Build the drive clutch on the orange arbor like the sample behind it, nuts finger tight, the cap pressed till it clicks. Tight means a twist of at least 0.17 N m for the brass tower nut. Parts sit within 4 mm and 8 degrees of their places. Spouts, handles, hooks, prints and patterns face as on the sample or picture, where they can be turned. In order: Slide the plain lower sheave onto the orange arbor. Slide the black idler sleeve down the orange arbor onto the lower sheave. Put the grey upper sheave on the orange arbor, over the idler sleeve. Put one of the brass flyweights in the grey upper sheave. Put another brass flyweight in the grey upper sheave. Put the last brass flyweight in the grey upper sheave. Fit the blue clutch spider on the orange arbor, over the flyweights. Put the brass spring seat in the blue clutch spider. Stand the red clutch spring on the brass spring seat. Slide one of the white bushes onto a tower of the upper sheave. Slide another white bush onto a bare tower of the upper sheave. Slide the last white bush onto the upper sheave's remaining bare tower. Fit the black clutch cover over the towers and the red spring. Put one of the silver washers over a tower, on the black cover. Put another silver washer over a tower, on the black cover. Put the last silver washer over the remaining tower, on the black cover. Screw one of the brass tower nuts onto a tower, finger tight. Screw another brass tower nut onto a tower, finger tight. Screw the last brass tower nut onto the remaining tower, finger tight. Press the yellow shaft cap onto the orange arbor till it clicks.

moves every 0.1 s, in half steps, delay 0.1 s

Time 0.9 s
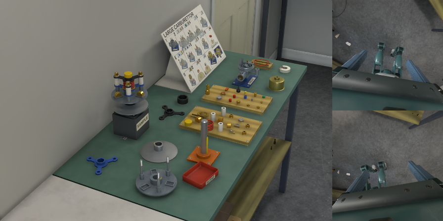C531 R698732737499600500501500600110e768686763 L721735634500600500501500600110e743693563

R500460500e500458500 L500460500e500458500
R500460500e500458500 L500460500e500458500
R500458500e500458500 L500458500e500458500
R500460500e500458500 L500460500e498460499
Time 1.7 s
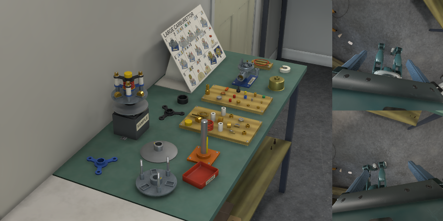C531 R698714737499600500501500600110e768668763 L721717634500600500501500600110e743675563

R500462500e500460500 L500462500e500460500
R500462500e500460500 L500460500e500460500
R500460500e500460500 L500460500e500460500
R500462500e500460500 L500462500e500460500
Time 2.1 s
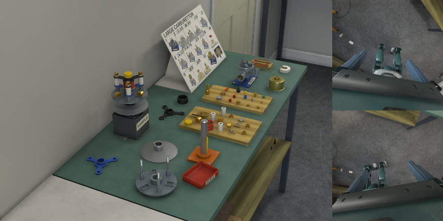C531 R698705737499600500501500600110e768660763 L721709634501600500501500600110e743666563

R500464500e499460502 L500464500e498462499
R500470500e500462504 L500470500e497462498
R500480500e500472504 L500480500e498472499
R500492500 L500492500
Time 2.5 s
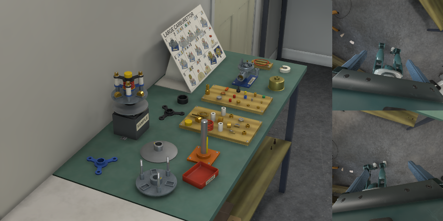C531 R698699737499600500501500600110e768652764 L721702634500600500501500600110e743659563

hold
hold
hold
hold
hold
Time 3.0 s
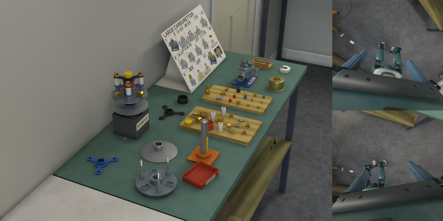C531 R698699737499600500501500600110e768652763 L721702634501600500501500600110e743659563

B503501500
B508503500
B514505501
B519506501
B525508502
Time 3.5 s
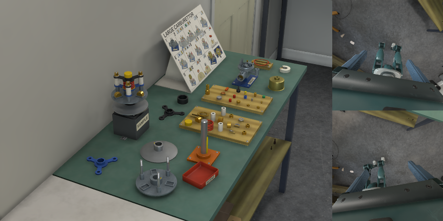C531 R694699735499600500501500600110e762652762 L717702633500600500500500600110e737659561

B531510502
B536512502
B540514502
B544515502
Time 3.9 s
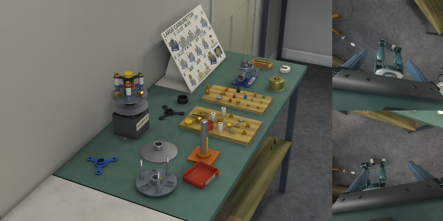C531 R680699730499600500500500600110e747652757 L703702628500600500500500600110e723659556

B549516503
B553518503
B557519503
B560520503
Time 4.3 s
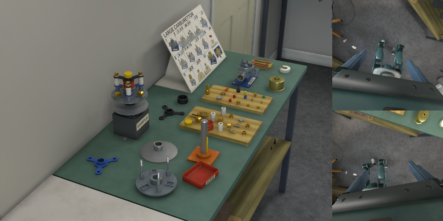C531 R657699722499600500499500600110e723652749 L682702620500600500499500600110e701659547

B563521504
B565522504
B567523504
B568524504
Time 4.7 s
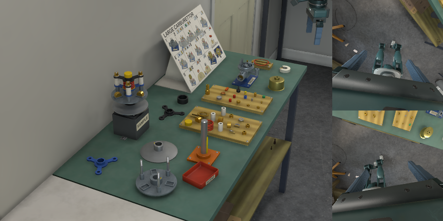C531 R629699711499600500498500600110e694652738 L655702610500600500498500600110e675659537

B569524504
B570524504
B571523504
B570523504
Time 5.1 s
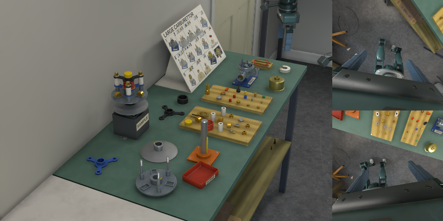C531 R598699699499600500497500600110e663652727 L625702598500600500497500600110e646659525

B569523504
B568523504
B567523504
B564522503
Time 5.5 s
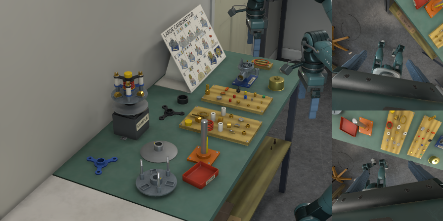C531 R568699686499600500496500600110e632652715 L596702586500600500496500600110e617659514

B562521503
B559520503
B555518503
B551517503
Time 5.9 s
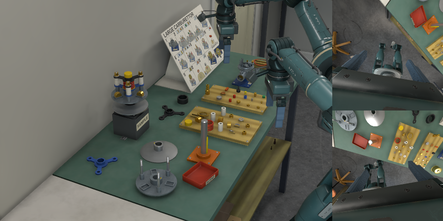C531 R541699675499600500495500600110e606652705 L570702575501600500495500600110e593659503

B547516503
B543515503
B538513502
B533511502
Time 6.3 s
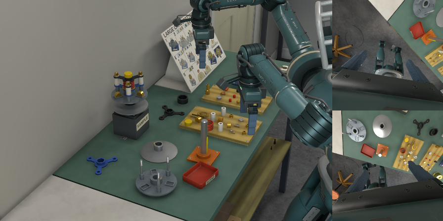C531 R521699666499600500494500600110e587652697 L551702566501600500494500600110e575659495

B528509502
B523507501
B517506501
B511504501
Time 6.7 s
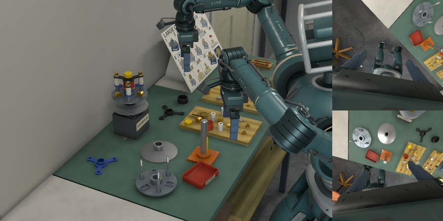C531 R509699662499600500493500600110e576652693 L539702561501600500493500600110e566659491

B506502500
hold
hold
hold
